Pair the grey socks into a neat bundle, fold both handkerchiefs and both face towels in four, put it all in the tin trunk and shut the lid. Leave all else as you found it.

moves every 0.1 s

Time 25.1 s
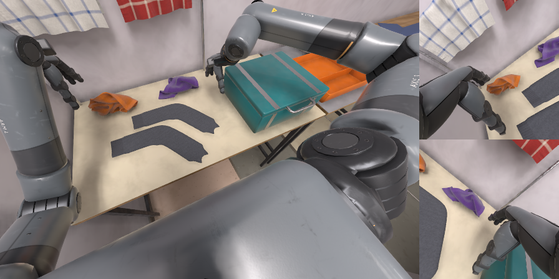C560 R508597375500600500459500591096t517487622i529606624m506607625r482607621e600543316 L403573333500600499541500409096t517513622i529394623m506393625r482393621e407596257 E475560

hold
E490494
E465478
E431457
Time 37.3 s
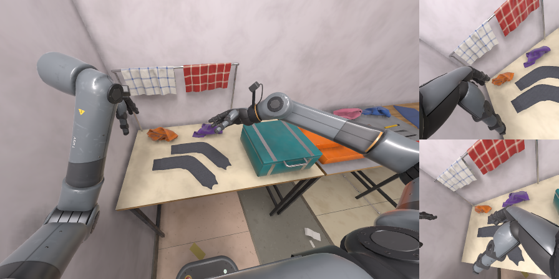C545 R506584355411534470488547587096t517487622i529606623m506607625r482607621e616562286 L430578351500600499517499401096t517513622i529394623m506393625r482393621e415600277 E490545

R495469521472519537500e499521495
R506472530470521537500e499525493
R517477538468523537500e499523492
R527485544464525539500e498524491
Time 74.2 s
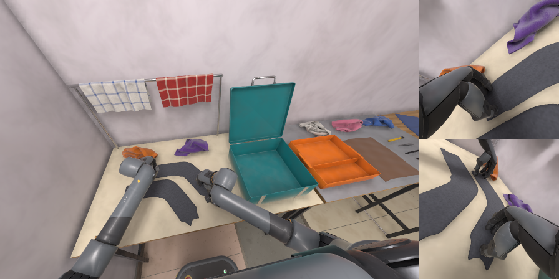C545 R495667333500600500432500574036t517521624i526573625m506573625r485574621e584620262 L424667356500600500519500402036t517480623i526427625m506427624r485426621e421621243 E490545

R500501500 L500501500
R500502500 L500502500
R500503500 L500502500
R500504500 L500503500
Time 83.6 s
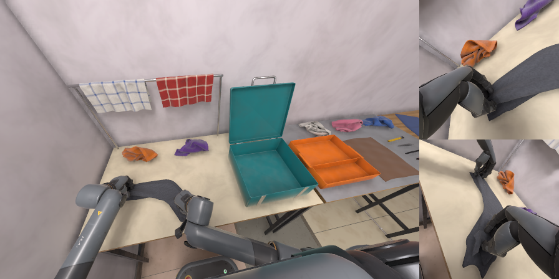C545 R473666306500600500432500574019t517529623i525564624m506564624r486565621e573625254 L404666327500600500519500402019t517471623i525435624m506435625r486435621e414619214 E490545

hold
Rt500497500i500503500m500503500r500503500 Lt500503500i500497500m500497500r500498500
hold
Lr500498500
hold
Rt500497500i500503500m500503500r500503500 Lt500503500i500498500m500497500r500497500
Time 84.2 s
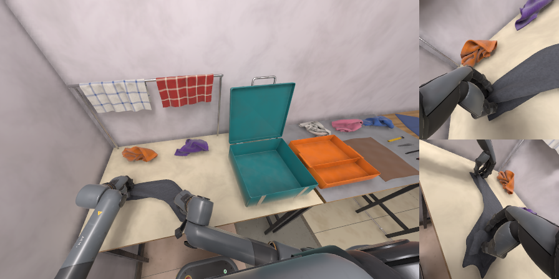C545 R473666306500600500432500574025t517527623i525567624m506567624r486568621e573625254 L404666327500600500519500402025t516474623i525432624m506432625r486432621e414619214 E490545

hold
Lm500498500
hold
Rt500497500i500502500m500503500r500502500 Lt500503500i500497500m500497500r500497500
Ri500502500
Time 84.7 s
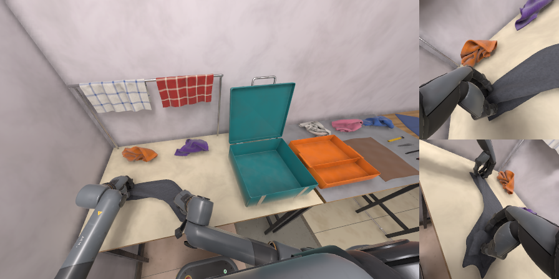C545 R473666306500600500432500574031t517523623i526571624m506571624r485571621e573625254 L404666327500600500519500402031t516477623i526430624m506429625r485429621e414619214 E490545

Rr500502500 Lm500498500
hold
Rt500497500i500503500m500503500r500503500 Lt500503501i500497501m500498500r500497500
hold
Li500498500m500498500r500498500
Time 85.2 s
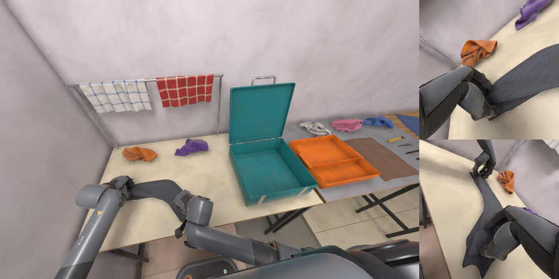C545 R473666306500600500432500574039t517519623i526574624m506575624r485575621e573625254 L404666327500600500519500402039t516481624i526426625m506426625r485425621e414619214 E490545

Lt501501500
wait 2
R500499500 L500498500
R502494500 L500493500
R503487501 L500487500
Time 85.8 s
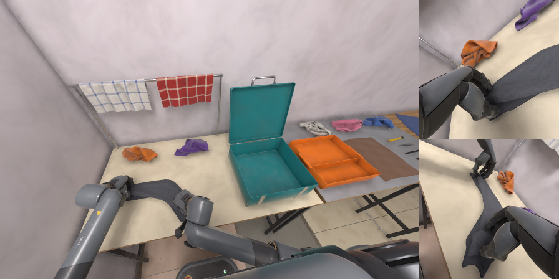C545 R473665306499600500432500574040t517519623i526575624m506575624r485575621e573625254 L404665327500600500519500402040t517482624i526425625m506425625r485425621e414619214 E490545

R504484501 L500484500
R504484501 L501483500
R505485501 L501484500
R504485501 L500485500
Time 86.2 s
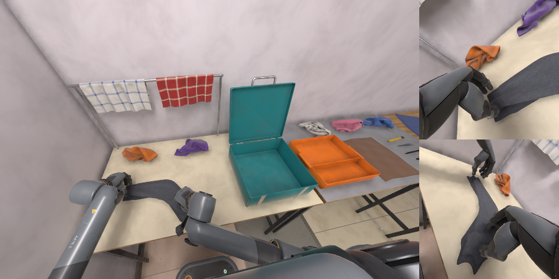C545 R475659307499600500432500574040t517519623i526575624m506575624r485575621e574624255 L404659327500600500519500402040t517482624i526425625m506425625r485425621e412618214 E490545

R502490500 L500490500
hold
hold
hold
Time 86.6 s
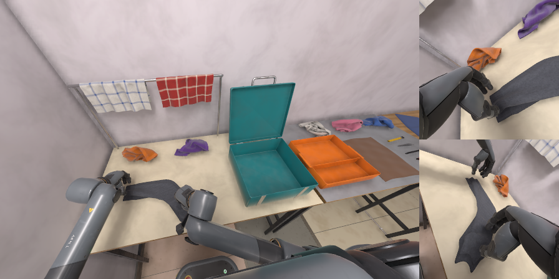C545 R476655307500600500432500574040t517519623i526575624m506575624r485575621e574624255 L404656327500600500519500402040t517482624i526425625m506425625r485425621e412618214 E490545

R501504497m500499500 L498489504
R502507493m500501500 L496478508
R502508492m500499500 L495473510
R502508493m500501500r500499500 L495474510
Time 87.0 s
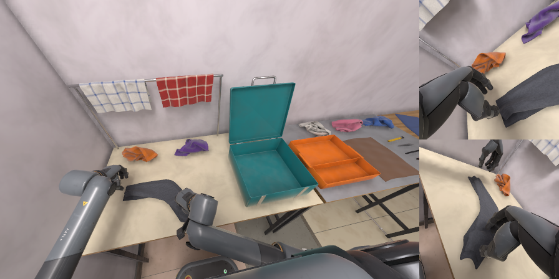C545 R476658304500600500432500574040t517519623i526575624m506575624r485575621e575624253 L402647330500600500519500402040t517482624i526425625m506425625r485425621e409617218 E490545

R502508493t501504500i500498500m500499500 L495474511
R502509492t500501500i500499500 L495473511
R502508492t500503500i500498500 L495473510
R502508493t500499500i500501500 L495473510
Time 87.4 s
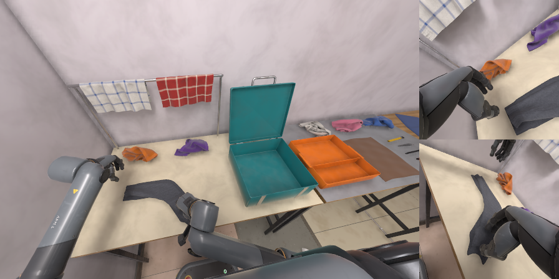C545 R477662301499600500432500574036t517521623i526573624m506575624r485574621e577624250 L400636335500600500519500402040t517482624i526425625m506425625r485425621e406615225 E490545

R502508495 L494472512
R501508499i500501500 L494470514
R500508501 L494469514
R500508501 L493469514
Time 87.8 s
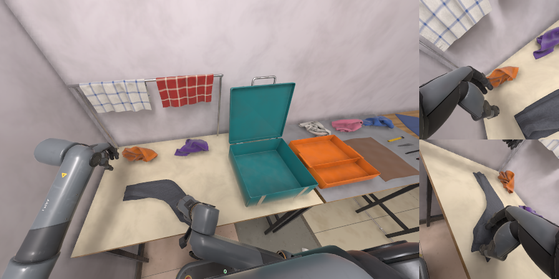C545 R477665300500600500432500574038t517520623i526574624m506575624r485574621e577624249 L398624340500600500519500402040t517482624i526425625m506425625r485425621e402612234 E490545

R500507500 L494469514
R500507499t500501500i500498500m500498500r500498500 L494471513
R499504500t500502500i500499500m500499500r500495500 L496482508
Rt500507500i500497500m500499500 L499494503
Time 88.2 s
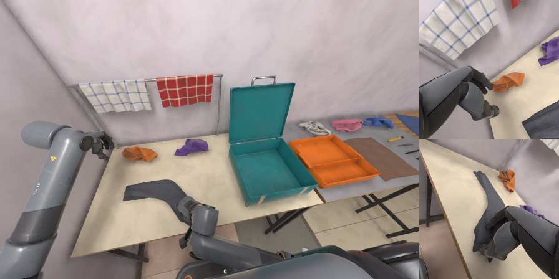C545 R477667300499600500432499574036t517521623i526573624m506573624r485572621e577624249 L395613345500600500519500402040t517482624i526425625m506425625r485425621e398608243 E490545

R500502500t500503500i500496500m500496500r500498500
R499502501t500502500i500498500m500499500r500497500 L500500500
Rm500499500r500498500
R500502501t500503500i500496500m500496500r500496500
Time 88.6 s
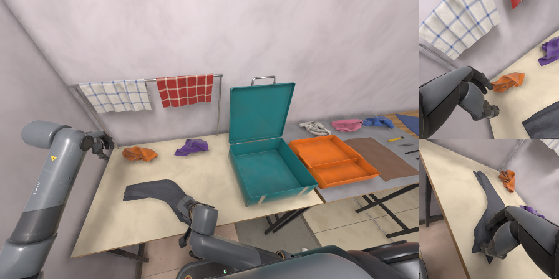C545 R477667301499600500432499574030t517524623i526570624m506571624r486568621e577624249 L395613345500600500519500402040t517482624i526425625m506425625r485425621e398608243 E490545

R500502501m500496501
R499502501i500496500r500496500
Rt500503500i500496500m500496500
R500502501i500496500m500495500r500496500
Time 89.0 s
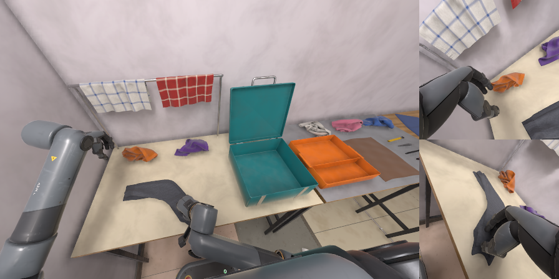C545 R476667301499600500432499574023t517527623i525567624m506566625r486564621e576624250 L395613345500600500519500402040t517482624i526425625m506425625r485425621e399608243 E490545

Rt500503500i500496500m500495500
R500503501t500503500i500496500m500495500r500496500
Rt500503500i500496500m500496500
R500502501t500503500i500496500m500495500r500496500
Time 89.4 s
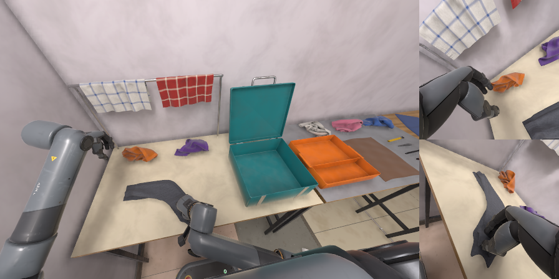C545 R476667302499600500432499574014t517531623i525562625m506560625r486560621e576624250 L395613345500600500519500402040t517482624i526425625m506425625r485425621e399608243 E490545

R500502501t500503500i500495500
Rt500503500i500495500m500495500r500496500
R500503500t500504500i500495500m500495500r500495500
R500503500i500495500m500495500r500494500
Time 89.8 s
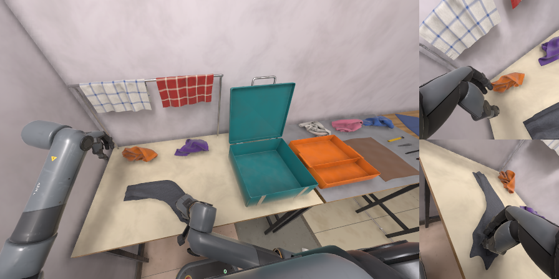C545 R475667302499600500432499574004t517535623i524557625m506555625r487554621e575624250 L395613345500600500519500402040t517482624i526425625m506425625r485425621e399608243 E490545

Rt500504500i499495500m500495500r501494500
R501503500t500504500i499494500m500495500r501494500
Rt500505500i499494499m500494500
Rt500506500i499494499
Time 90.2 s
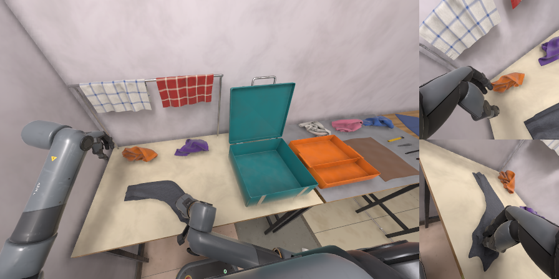C545 R475667303499600500432499574000t517536624i524552625m506550626r487548621e575624251 L395613345500600500519500402040t517482624i526425625m506425625r485425621e399608243 E490545

Rt500503499i500497499m500498499
Rt501511497i499493498m500496498
Rt502518494i499490496m500493497
Rt502522493i499488496m500493497
hold
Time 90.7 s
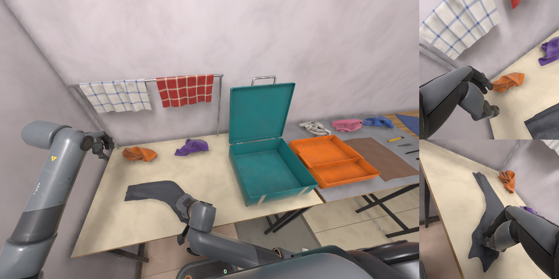C545 R475667303499600500432499574000t516536625i524550625m506550626r487547621e575624251 L395613345500600500519500402040t517482624i526425625m506425625r485425621e399608243 E490545

R501502499
R500497500
R499491500
R498486501
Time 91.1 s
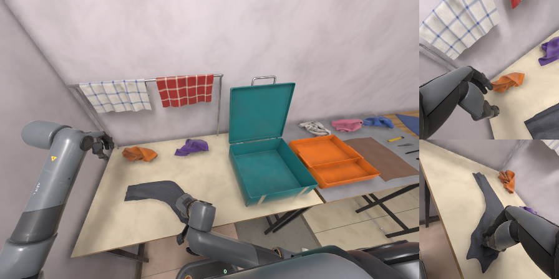C545 R475665302500600500432500574000t516536625i524549624m506550626r487547621e575625251 L395613345500600500519500402040t517482624i526425625m506425625r485425621e399608243 E490545

R497484501e497500507
R497485501
R498486501
R498491501
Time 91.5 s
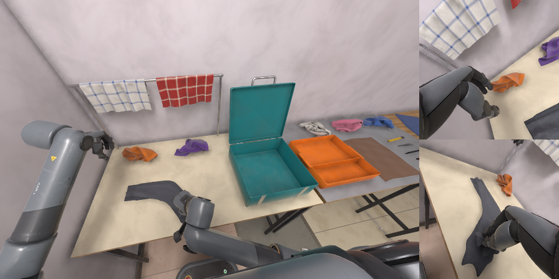C545 R474659303500600500432500574000t516536625i524549624m506550626r487547621e573625253 L395613345500600500519500402040t517482624i526425625m506425625r485425621e399608243 E490545

R499497500
hold
hold
R496496502500497500500
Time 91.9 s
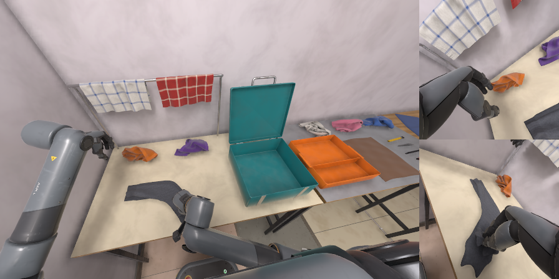C545 R473658303500600500432500573000t516536625i524549624m506550626r487547621e573625253 L395613345500600500519500402040t517482624i526425625m506425625r485425621e399608243 E490545

R492492504501494500500
R488487505501494501500
R487485505500494501500
R487483505500495501500
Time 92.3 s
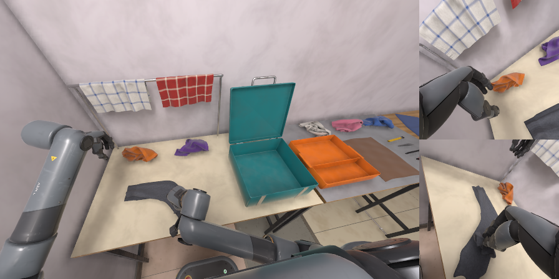C545 R468652305499600501426499567000t516536625i524549624m506550626r487547621e570625258 L395613345500600500519500402040t517482624i526425625m506425625r485425621e399608243 E490545

R487483505501495501500
R485484505501494501500
R483486507501493501500
R482487508501493501500
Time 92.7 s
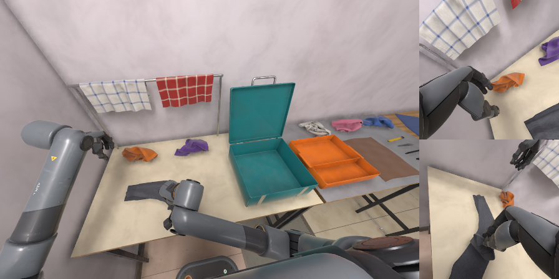C545 R462647308497600502421497561000t516536625i524549624m506550626r487547621e565624265 L395613345500600500519500402040t517482624i526425625m506425625r485425621e398608243 E490545

R482486507500493501500
R482488507500493501500
R482490507501493501500
R481491507501493501500e491491524
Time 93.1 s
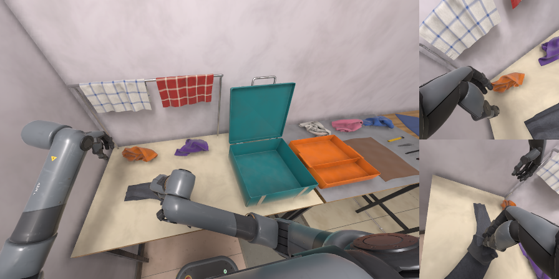C545 R453641311496600502414495551000t516536625i524549624m506550626r487547621e558623272 L395613345500600500519500402040t517482624i526425625m506425625r485425621e399608243 E490545

R481492507501492501500e494487530
R481494508501492502500e493488527
R481497508500492502500e492488524
R481497507500493501500e492486525
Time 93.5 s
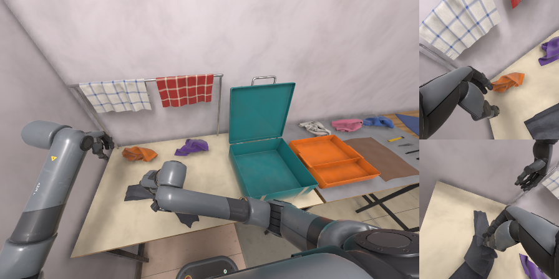C545 R445639314494600502409494540000t516536625i524549624m506550626r487547621e555617284 L395613345500600500519500402040t517482624i526425625m506425625r485425621e399608243 E490545

R481497507501493501500e491486522
R481500507501492502500e492486520
R481502507500492502500e492484521
R482503508500493501500e490486518
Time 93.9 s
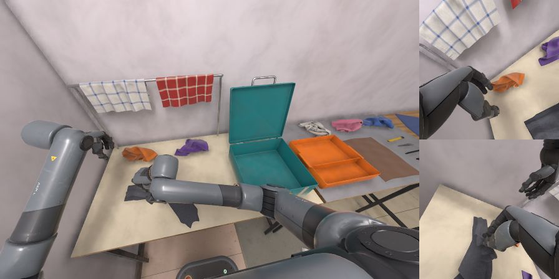C545 R437639318492600502405492530000t516536625i524549624m506550626r487547621e551610294 L395613345500600500519500402040t517482624i526425625m506425625r485425621e399608243 E490545

R482503508500493501500
R482504507500493502500
R482506507500493502500
R482508507501493502500
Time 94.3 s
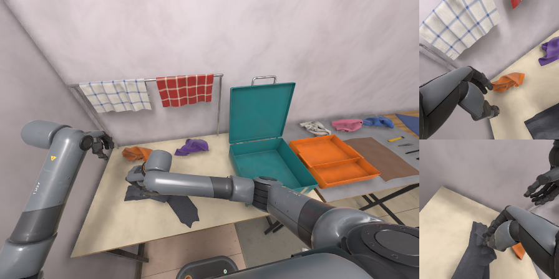C545 R429641321490600501402490519000t516536625i524549624m506550626r487547621e545606298 L395613345500600500519500402040t517482624i526425625m506425625r485425621e399608243 E490545

R483509507501493501500
R484509506500494501500
R485511506500494501500
R486512505500494502500
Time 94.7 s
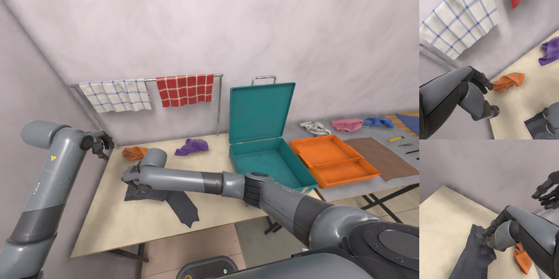C545 R422646324489599501401489510000t515536625i524549624m506550626r487547621e538603300 L395613345500600500519500402040t517482624i526425625m506425625r485425621e399608243 E490545

R486512506500494502500
R487513505500495501500
R488514505501495501500
R489515504500495501500
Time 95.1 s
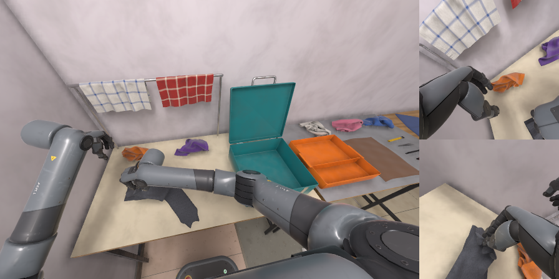C545 R417651325487599500401487503000t515536625i524549624m506550626r487547621e532600300 L395613345500600500519500402040t517482624i526425625m506425625r485425621e399608243 E490545

R489515504500496501500e484488502
R490515503500497501500e486486504
R493515503501497501500e488487505
R494515502e488489503
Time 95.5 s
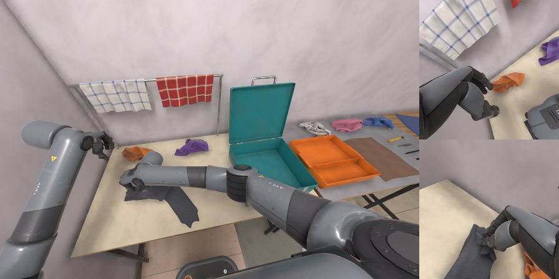C545 R412659327486599500401486497000t515536625i524549624m506550626r487547621e525595301 L395613345500600500519500402040t517482624i526425625m506425625r485425621e399608243 E490545

R495513503500498500500e487490501
R497508502e491494500
Re497498500
hold
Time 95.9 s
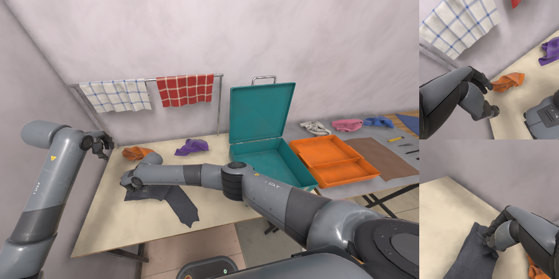C545 R411662328486599499401486495000t515536625i524549624m506550626r487547621e522592301 L395613345500600500519500402040t517482624i526425625m506425625r485425621e399608243 E490545

hold
R497501499
R493503499e490494498
R491504499e487491497
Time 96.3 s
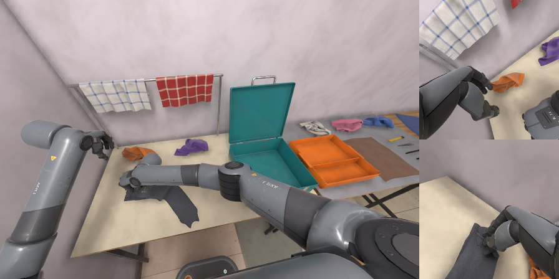C545 R409662327486599499401486496000t515536625i524549624m506550626r487547621e519591301 L395613345500600500519500402040t517482624i526425625m506425625r485425621e398608243 E490545

R492503500e487492496
R494501500t503516495i500494498m500496497r500503500e490494497
R497500500t502510497i500499499m500499498r500504500e494495499
R498500499t501500499i501509501m500508499r499505499e496495500
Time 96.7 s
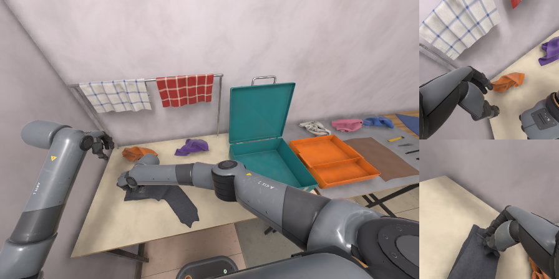C545 R407663327486599499401486495000t515536625i524550625m506551625r487550621e515588300 L395613345500600500519500402040t517482624i526425625m506425625r485425621e399608243 E490545

R498500500t502505499i500504500m500502499r500504500e496495500
R498500500t502499499i501506498m500507499r499508500e496495500
R498500500t502502499i501508499m500501500r500503500e496495500
R498500500t501495499i502516498m500506500r499507500e496496500
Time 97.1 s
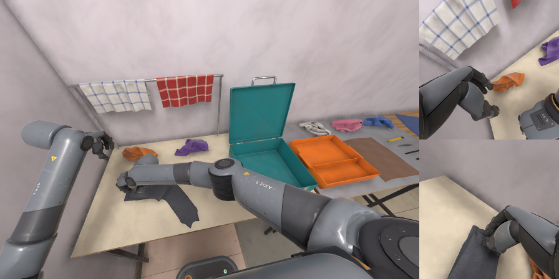C545 R406663327486599499401486496003t517537623i524557624m506557624r487556621e513586300 L395613345500600500519500402040t517482624i526425625m506425625r485425621e399608243 E490545

R498499500t500498500i501508500m500502500r500502500e496496500
R497499499t499492500i500505500m500507500r499507500e496496499
Rt500495500i500500501m500505500e495496499
R498500500t500490500i501506501m500509500r499509500
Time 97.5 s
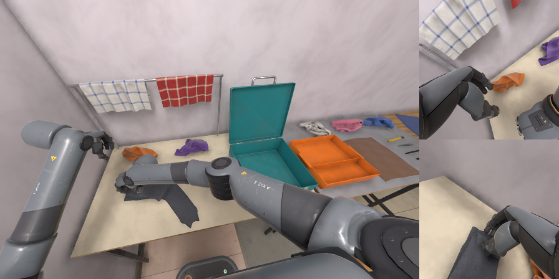C545 R405663327486599499401486495017t517530623i525565624m506564624r486564621e512585299 L395613345500600500519500402040t517482624i526425625m506425625r485425621e399608243 E490545

R498500501t500496500i500502500m500503500r500503500
R498500500t500493500i501506500m500507500r499507500
R498500499t500493500i501506500m500507500r499507500
R497499499
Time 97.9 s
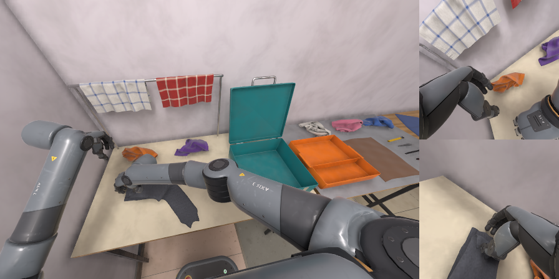C545 R404663327486599499401486495034t517522623i526572625m506572624r485572621e510584298 L395613345500600500519500402040t517482624i526425625m506425625r485425621e399608243 E490545

R496498500
Ri500501500
hold
hold
hold
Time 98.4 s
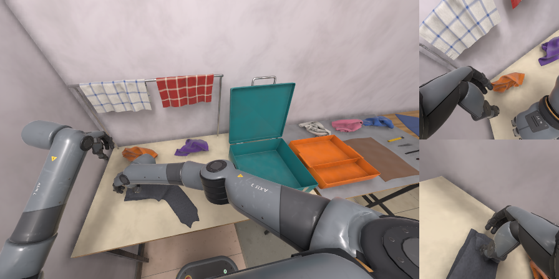C545 R403663327486599499401486496038t517520623i526574625m506574624r485574621e508584297 L395613345500600500519500402040t517482624i526425625m506425625r485425621e399608243 E490545

hold
hold
R501494500500501501500
R503489500500503502500
R505488499500503502500
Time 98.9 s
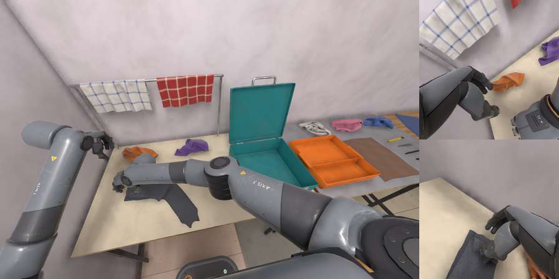C545 R403661327485599500401485497038t517520623i526574625m506574624r485574621e512584300 L395613345500600500519500402040t517482624i526425625m506425625r485425621e399608243 E490545

R505489498500503502500e516493517
R504488498500503501500
R506488498499503501500
R518488494499506499500
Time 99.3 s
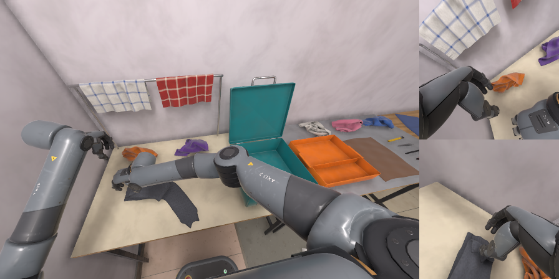C545 R406656327483599500401483502038t517520623i526574625m506574624r485574621e519581307 L395613345500600500519500402040t517482624i526425625m506425625r485425621e399608243 E490545

R532488490499510497500
R539486488499512497500
R540484488499513497500
R539485487499513496500
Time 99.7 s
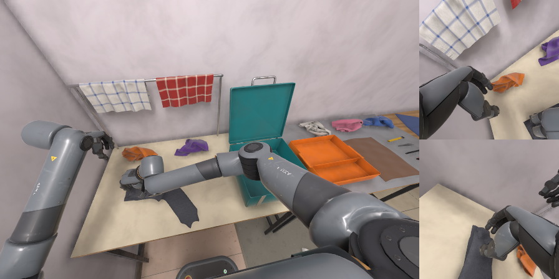C545 R418650323487599502402487516038t517520623i526574625m506574624r485574621e538585313 L395613345500600500519500402040t517482624i526425625m506425625r485425621e398608242 E490545

R537486488499512496500
R524491493499508497500
R510497498
hold
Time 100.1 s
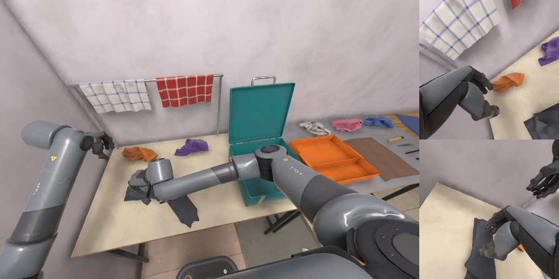C545 R431646319491600502405491530038t517520623i526574625m506574624r485574621e548587313 L395613345500600500519500402040t517482624i526425625m506425625r485425621e398608243 E490545

hold
hold
hold
R517505492500505499500t500502500i500499500r500499500
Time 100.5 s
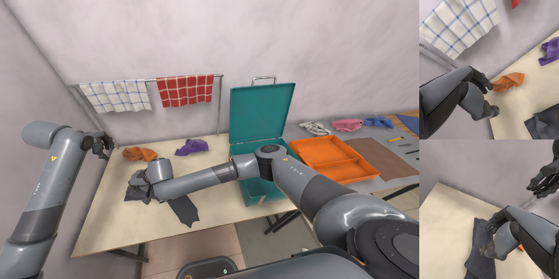C545 R431646319492600502405491530038t517520623i526574625m506574624r485574621e548587313 L395613345500600500519500402040t517482624i526425625m506425625r485425621e399608243 E490545

R534510485499511498500t500506500i500497500m500499500r500497500
R542512482499513498500t500501500i500499500m500499500
R542511482499512498500t500504500i500497500m500498500r500497500
R541511482499512498500t500501500i500498500m500498500
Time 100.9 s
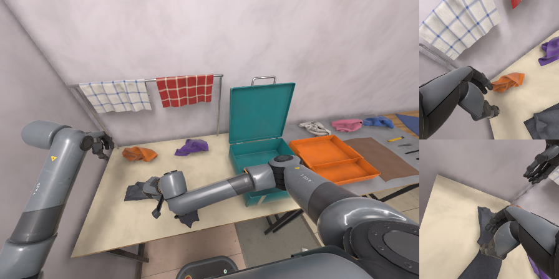C545 R447650312494600502411494545033t517523623i526571625m506573624r485571621e561595308 L395613345500600500519500402040t517482624i526425625m506425625r485425621e398608243 E490545

R540512483499513498500t500501500i500499500m500499500r500497500e531512485
R540512483498513497500t500506499i500497500m500498500
R541512483498513497500t500503500i500496500m500496500r500497500
R541512482499512497500m500495500
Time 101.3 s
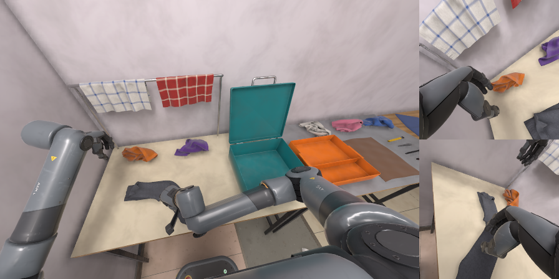C545 R465655305498600501421498562025t517528623i525568625m506570624r486568621e575600301 L395613345500600500519500402040t517482624i526425625m506425625r485425621e399608243 E490545

R539512483499512498500t500499500i500499500m500500501
R529514488499509499500t500505499i500497499m500499499
R518518494499505499500t500500501i500499500m500499500
R512519496500503499500t500504499i500497499m500497499e507503492
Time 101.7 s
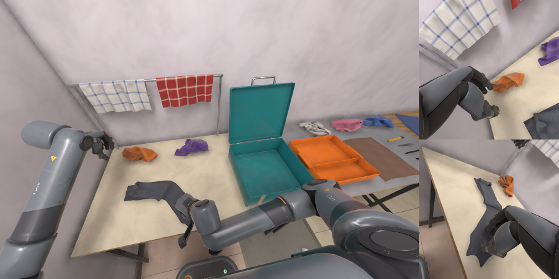C545 R477661300499600500430500572020t517530623i525565624m506568624r486567621e584603293 L395613345500600500519500402040t517482624i526425625m506425625r485425621e398608243 E490545

R511518497500503499500t501508498i500495499m500496499e506502493
R507513499t500498500i500501500m500499500e504502495
R503508499i500503501e501502497
R500505499e500501499
